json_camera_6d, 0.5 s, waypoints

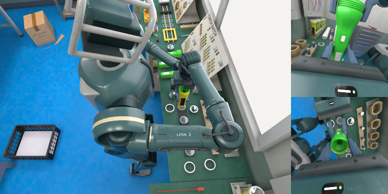R 182 -33 874, 7 50 86, 100 -2 -8, 53. L 188 13 950, -3 86 -51, -100 1 8, 38. Base. Camera 1007, -7 -51 -86
{"right": {"position": [0.182, -0.033, 0.874], "rotation": [0.022, -0.865, 0.502, 0.997, -0.018, -0.075], "gripper": 0.053}, "left": {"position": [0.188, 0.013, 0.950], "rotation": [-0.069, -0.512, -0.856, -0.997, 0.007, 0.075], "gripper": 0.038}, "base": [0.000, 0.000, 0.000]}

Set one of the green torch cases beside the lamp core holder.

{"right": {"position": [0.182, -0.032, 0.874], "rotation": [0.022, -0.866, 0.499, 0.997, -0.017, -0.073], "gripper": 0.043}, "left": {"position": [0.188, 0.012, 0.951], "rotation": [-0.071, -0.513, -0.856, -0.997, 0.009, 0.077], "gripper": 0.050}, "base": [0.000, 0.000, 0.000]}
